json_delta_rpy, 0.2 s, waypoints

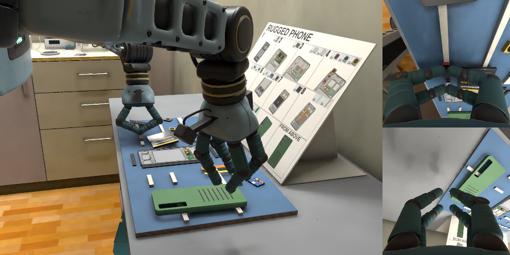R 448 -290 115, 17 10 -98, -50 87 0, 12, tips 18 -14 131, 19 14 131, -19 14 131, -19 -14 131. L 349 116 21, -2 -26 -97, 100 -7 0, 1, tips 19 8 109, 19 -9 109, -19 -6 108, -19 6 108. Base. Camera 264 -749 384, 23 90 -36, 97 -24 2

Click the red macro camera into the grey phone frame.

{"right": {"position": {"x": 0.1, "y": 0.0, "z": 0.0}, "grip": 0.10, "thumb": {"thumb_x": 0.0, "thumb_y": 0.7, "thumb_z": 0.3}, "index": {"index_x": 0.0, "index_y": -0.7, "index_z": -0.1}, "middle": {"middle_x": 0.0, "middle_y": -0.1, "middle_z": 0.0}, "ring": {"ring_x": 0.0, "ring_y": 0.1, "ring_z": 0.0}}, "left": {"position": {"x": 3.2, "y": -3.2, "z": 14.6}, "rotation": {"roll": -0.1, "pitch": 0.0, "yaw": 0.0}, "grip": 0.00, "thumb": {"thumb_x": 0.0, "thumb_y": -2.8, "thumb_z": -1.7}, "index": {"index_x": 0.0, "index_y": 4.2, "index_z": -2.5}, "middle": {"middle_x": 0.0, "middle_y": 2.3, "middle_z": -1.3}, "ring": {"ring_x": 0.0, "ring_y": -2.3, "ring_z": -1.3}}, "base": {"forward": -0.1, "left": 0.1, "turn_left": 0.0}}
